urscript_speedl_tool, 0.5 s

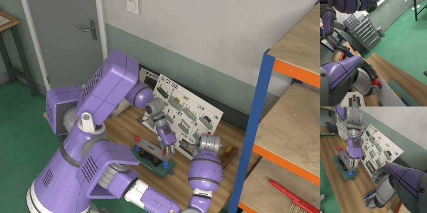R 139 1170 958, -19 98 -10, 17 13 98, 52, tips 15 13 125, 24 80 126, 6 81 125, -10 40 66. L 19 1261 1090, 0 100 0, -59 0 81, 18, tips 15 -30 125, 25 -62 126, 7 -64 126, -11 -43 55. Base. Camera 1398, 0 67 74, 100 1 0

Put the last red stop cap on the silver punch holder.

speedl(in_tool([0.000, 0.000, 0.000, 0.00, 0.00, 0.00]), a=5) # right
rq_move(115) # right
set_thumb([0.000, 0.000, 0.000]) # right
set_index([0.000, 0.000, 0.000]) # right
set_middle([0.000, 0.000, 0.000]) # right
set_ring([0.000, 0.000, 0.000]) # right
speedl(in_tool([0.000, 0.000, 0.004, -0.01, -0.01, 0.00]), a=5) # left
rq_move(247) # left
set_thumb([0.002, -0.002, -0.001]) # left
set_index([-0.002, 0.001, 0.000]) # left
set_middle([-0.002, 0.001, -0.002]) # left
set_ring([0.000, 0.000, 0.000]) # left
set_base([0.000, 0.000, 0.000])
